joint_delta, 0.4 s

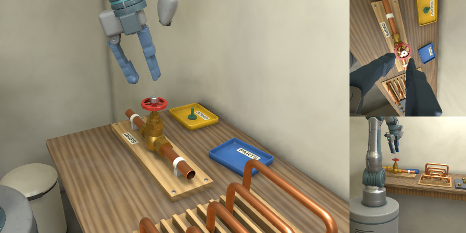R joints 2 -7 112 -9 60 122, 456 -51 212, 25 -15 -96, 82 -49 29, 31. Torso joints 38. Camera 164 -662 458, 44 77 -46, 87 -49 0

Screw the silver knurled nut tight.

R527398540567443007530
